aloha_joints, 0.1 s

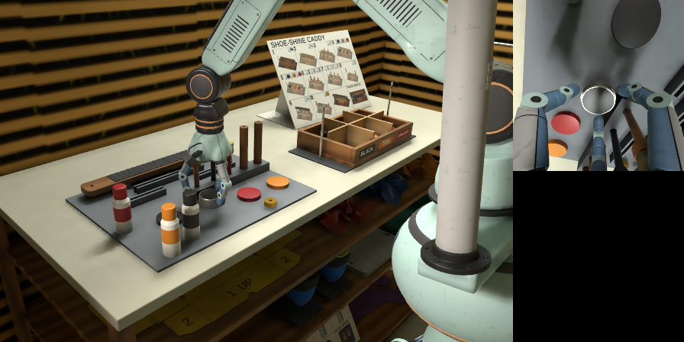R joints -22 37 102 -5 32 34, 447 193 35, 1 1 -100, 99 -13 1, 64, tips 0 -40 147, 34 20 147, -34 20 146. Torso joints 271. Base. Camera -281 782 527, 64 -64 -43, -70 -71 2
[-0.386, 0.649, 1.788, -0.095, 0.567, 0.591, 0.45, 0.000, -0.040, 0.147, 0.034, 0.020, 0.147, -0.034, 0.020, 0.146, 0.271, 0.000, 0.000, 0.000]

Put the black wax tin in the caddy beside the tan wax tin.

[-0.386, 0.648, 1.788, -0.095, 0.567, 0.591, 0.38, 0.000, -0.035, 0.147, 0.030, 0.017, 0.147, -0.031, 0.018, 0.146, 0.271, 0.000, 0.000, 0.000]
